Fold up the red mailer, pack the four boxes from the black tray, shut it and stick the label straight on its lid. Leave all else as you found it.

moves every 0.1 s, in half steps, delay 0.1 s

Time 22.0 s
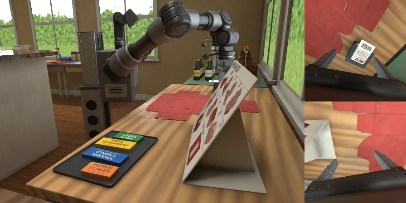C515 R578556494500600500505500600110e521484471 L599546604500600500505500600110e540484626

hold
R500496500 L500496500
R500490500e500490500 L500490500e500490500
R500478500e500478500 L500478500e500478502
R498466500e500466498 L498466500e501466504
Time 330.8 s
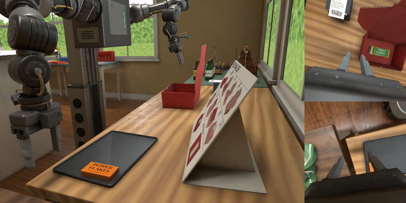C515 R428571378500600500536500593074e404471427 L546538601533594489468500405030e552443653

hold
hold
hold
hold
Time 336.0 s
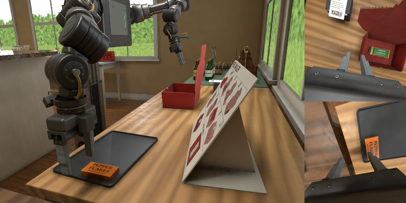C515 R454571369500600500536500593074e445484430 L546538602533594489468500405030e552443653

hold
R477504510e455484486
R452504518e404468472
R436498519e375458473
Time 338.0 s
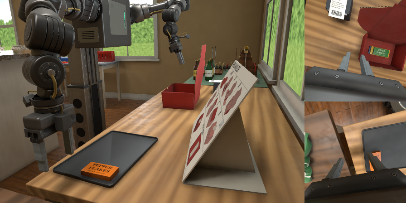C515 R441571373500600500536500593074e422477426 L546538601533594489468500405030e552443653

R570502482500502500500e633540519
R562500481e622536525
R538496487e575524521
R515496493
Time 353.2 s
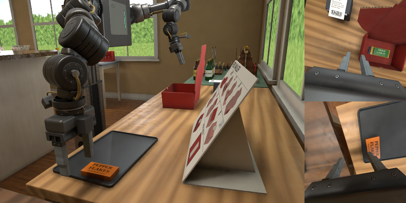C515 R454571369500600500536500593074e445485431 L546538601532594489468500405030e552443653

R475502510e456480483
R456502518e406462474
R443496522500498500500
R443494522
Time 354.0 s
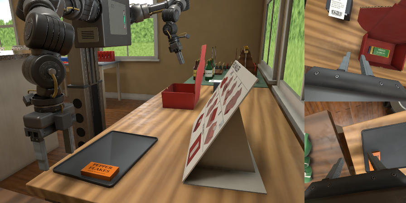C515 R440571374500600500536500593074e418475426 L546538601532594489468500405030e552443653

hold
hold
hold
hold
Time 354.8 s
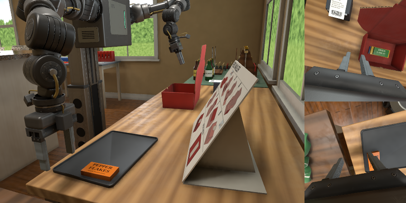C515 R440571374500600500536500593074e418475426 L546538601532594489468500405030e552443653

hold
R523498492 L500500500
R546500482500502500500
R557502480
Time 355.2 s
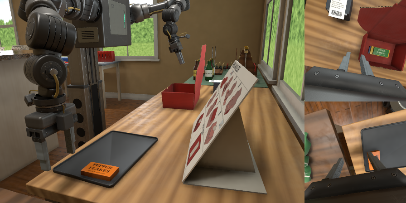C515 R444571373501600500536499593074e425477426 L546538601533594489468500405030e552443653

R548500483
R529498489
hold
hold
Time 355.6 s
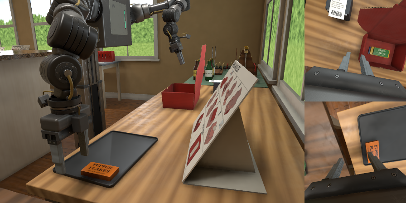C515 R451571370500600501536499593074e439482429 L547539601532594489468500405030e552443653

hold
hold
R502500500
R496500503
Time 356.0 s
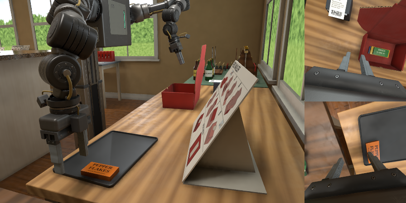C515 R450571370500600500536500593074e439482429 L546538601532594489468500405030e552443653

R472502513
R443500520
R428496521498498500500
R437496521
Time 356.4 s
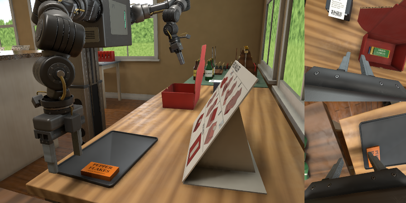C515 R442571373500600500536500593074e421478426 L546538601532594489468500405030e552443653

R462498517
R487498508
hold
hold
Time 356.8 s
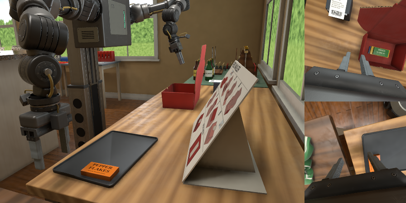C515 R437571375500600500535500593074e414475426 L547539601532594489468500405030e552443653

hold
hold
R525498492
R551500481
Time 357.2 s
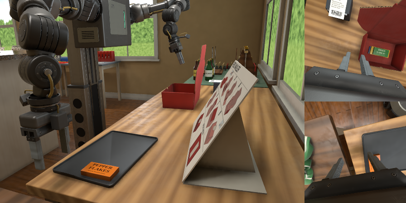C515 R438571375500600500536500593074e415476426 L546538601533594489468500405030e552443653

R567502478502500500500e611530507
R559500479e616528512
R536496486e579516511
R513496494e534506506
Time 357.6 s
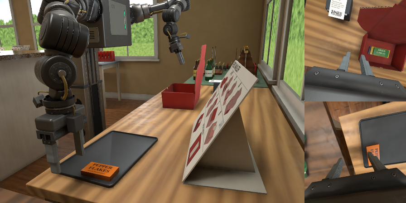C515 R449571371500600501535499594074e436481428 L547539601532594489468500405030e552443653

Re506500501
Re498500502
Re498500500
Re498502502
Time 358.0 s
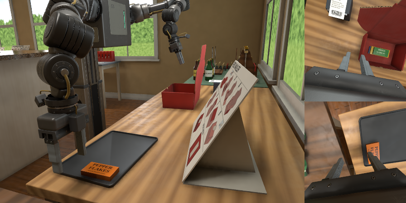C515 R449571371500600500536500593074e436481428 L546538601533594489468500405030e552443653

Re498500502
Re498500502
R494500503
R471502511
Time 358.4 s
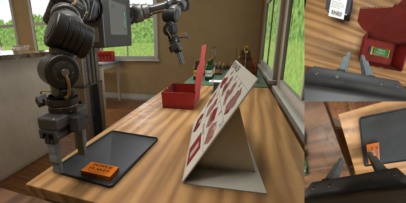C515 R449571371500600500535500593074e436481428 L546538601532594489468500405030e552443653

R447500520
R433496524
R437496525
R460498517
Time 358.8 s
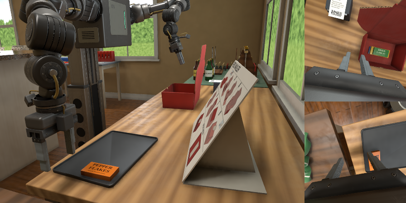C515 R438571375500600500535500593074e415476426 L546538601533594489468500405030e552443653

R483498509500500500500
R500500502
hold
hold
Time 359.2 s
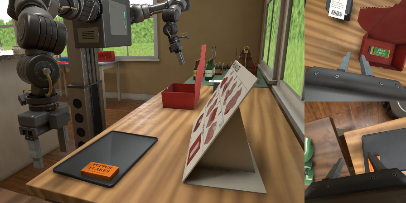C515 R436571376500600500535500594074e412475426 L547539601532594489468500405030e552443653

R525500490
R551500481
R567502478
R559502479
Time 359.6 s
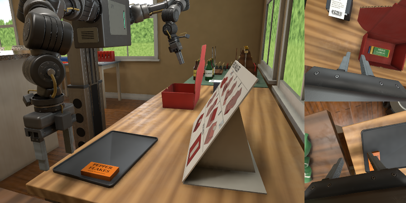C515 R443571373500600500535500594074e424479426 L546538601533594489468500405030e552443653

R536500488
hold
hold
hold
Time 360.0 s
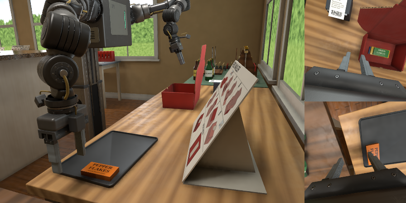C515 R448571371500600500535500594074e433481427 L546538601532594489468500405030e552443653

hold
hold
hold
R502500500
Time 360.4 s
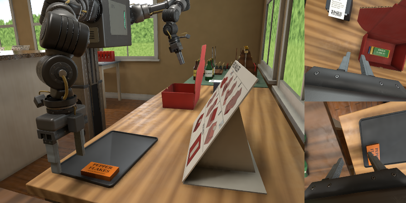C515 R448571371500600500535500594074e433481427 L546539601532594489468500405030e552443653

hold
hold
R500500500500502500500
hold
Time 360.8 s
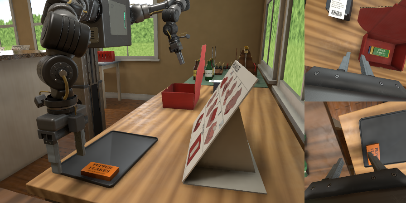C515 R448571371500600500536500593074e434481428 L546538601532594489468500405030e552443653

hold
R466500514
R435500526
R415492527
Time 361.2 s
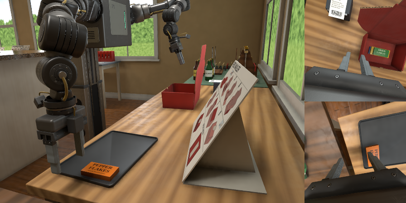C515 R443572373499600500536500593074e422479426 L547539601532594489468500405030e552443653

R428494527
R454496518
hold
hold
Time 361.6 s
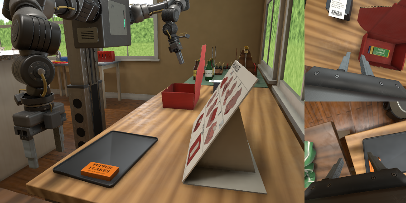C515 R433571377500600500536500593074e408474426 L546538601533594489468500405030e552443653

hold
hold
hold
R498498502
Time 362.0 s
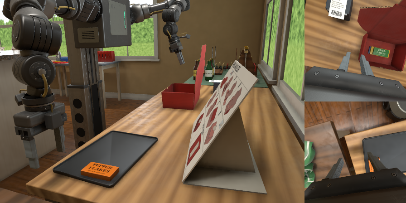C515 R433571377500600500536500593074e409474426 L546538601532594489468500405030e552443653

R498498502
R496498501
hold
hold
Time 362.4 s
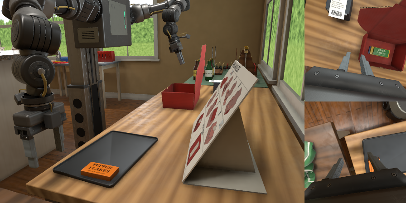C515 R432571377500600500536500593074e408474426 L546538601532594489468500405030e552443653

hold
R500500500
R510500496
R534500488
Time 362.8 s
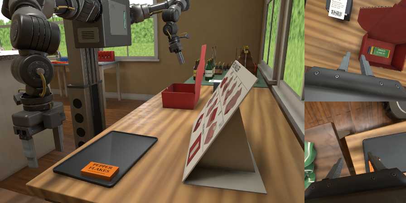C515 R433571377500600500536500593074e409474426 L546538601532594489468500405030e552443653

R555500480
R561502477500498500500
R548502482
R527500491
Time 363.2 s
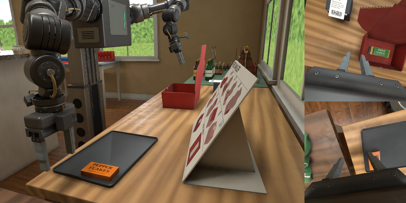C515 R443571373500600501536499593074e424480426 L547539601532594489468500405030e552443653

hold
hold
hold
hold
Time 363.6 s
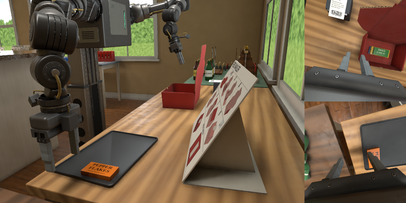C515 R444571373500600500536500593074e425480427 L546538601533594489468500405030e552443653

hold
R502500500
R502500500
hold
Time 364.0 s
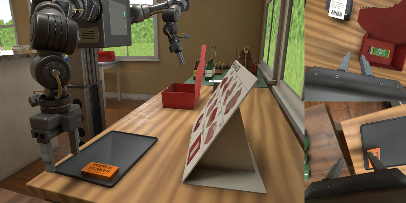C515 R444571372500600500536500593074e426480427 L546538601532594489468500405030e552443653

R502500502
hold
hold
R470500511
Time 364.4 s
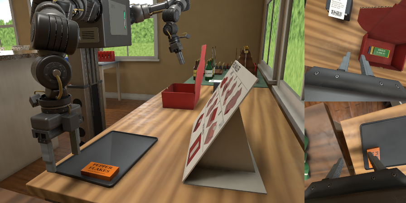C515 R445571373500600500536500593074e426480427 L546538601532594489468500405030e552443653

R439498523
R424496528
R435496526
R462498517
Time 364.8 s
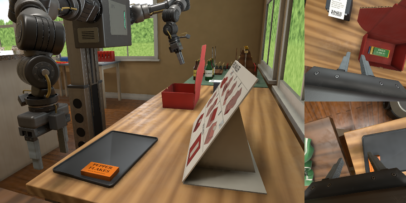C515 R432571377500600500536500593074e408474426 L546538601533594489468500405030e552443653

R487498506
hold
hold
hold
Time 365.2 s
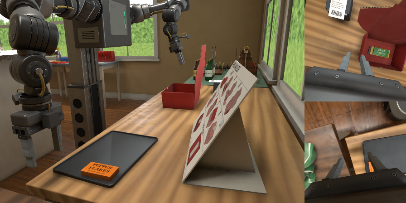C515 R431571378500600500536500593074e406473427 L547539601532594489468500405030e552443653

hold
hold
R498498500
hold
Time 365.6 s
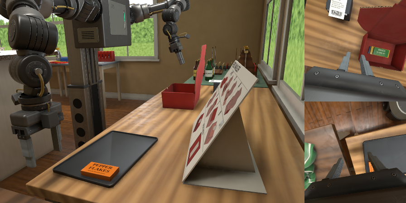C515 R431571378500600500536500593074e406473427 L546538601532594489468500405030e552443653

hold
hold
R525500492
R551502481
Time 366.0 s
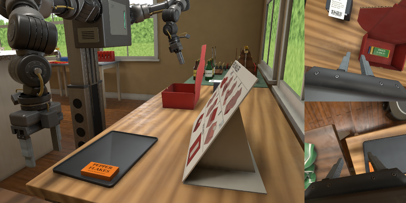C515 R431571377500600500536500593074e407474427 L546538601533594489468500405030e552443653

R565502476e581530498
R555502480
R534498486
R511500496
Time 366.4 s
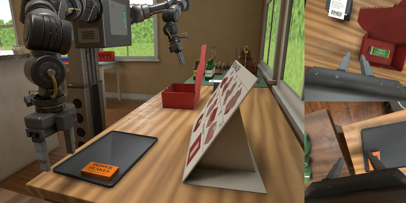C515 R443571373500600501535499594074e422479426 L547539601532594489468500405030e552443653

hold
hold
hold
R471500511
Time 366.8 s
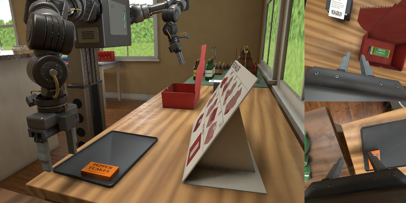C515 R442571373500600500536500593074e422479426 L546538601533594489468500405030e552443653

R445500522
R430496527
R439496525
R464496514
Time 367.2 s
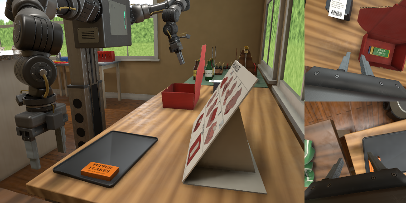C515 R432571377500600500536500593074e410475426 L546538601532594489468500405030e552443653

hold
hold
hold
R498500500
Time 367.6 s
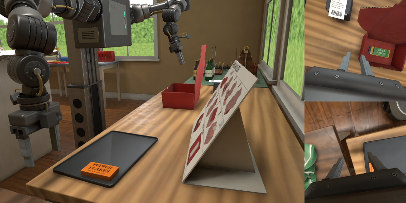C515 R430571378500600500535500593074e405472427 L547539601532594489468500405030e552443653

R511500496
R538500487
R559500479
R561502479
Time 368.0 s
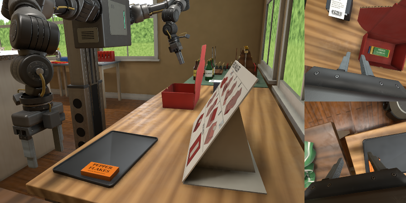C515 R435571376501600500536500593074e412476426 L546538601533594489468500405030e552443653

R544502484
R521500494
hold
hold
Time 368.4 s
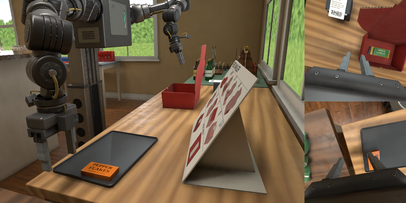C515 R441571374500600500536500593074e420479426 L546538601532594489468500405030e552443653

hold
hold
hold
R502500500
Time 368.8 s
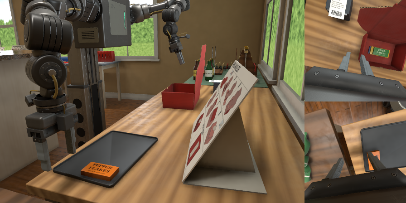C515 R441571374500600500536500593074e420479426 L546539601532594489468500405030e552443653

hold
hold
hold
R529500489
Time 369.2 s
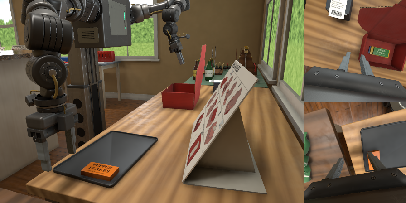C515 R441571374500600500536500593074e420479426 L546538601532594489468500405030e552443653

R552504483e615528510
R564504481500502500500e640530522
R555498478e603518522
R541490481498500500500e557504512
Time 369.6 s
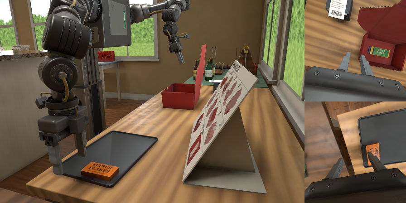C515 R452572370500600500536499593074e442484429 L547539601532594489468500405030e552443653

R519494491e521500504
Re506500499
hold
hold
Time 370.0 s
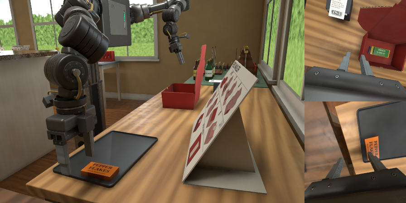C515 R454571369500600500536500593074e444484430 L546538601533594489468500405030e552443653

R470504511e438476480
R441502521e381458470
R427494521500498500500
R437494521
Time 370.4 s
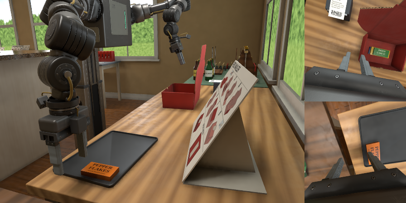C515 R446572372500600500536500593074e428478426 L546539601532594489468500405030e552443653

R464496514
R489498506500500500500
hold
hold
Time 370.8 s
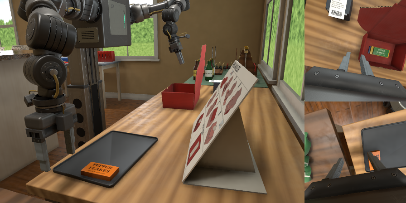C515 R441571374500600500536500593074e420476426 L547539601532594489468500405030e552443653

hold
hold
hold
R498500502
